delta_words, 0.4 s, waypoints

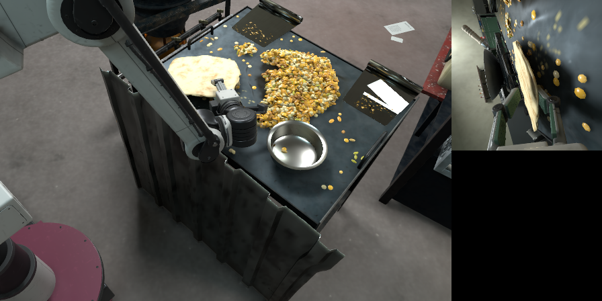R 11 779 762, -25 39 89, 11 92 -37, 28. Camera 825, 4 82 57, 100 -5 0

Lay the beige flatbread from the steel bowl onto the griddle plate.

R right 7 down 2 near 27 tipnear 8 tipright 2 open 33
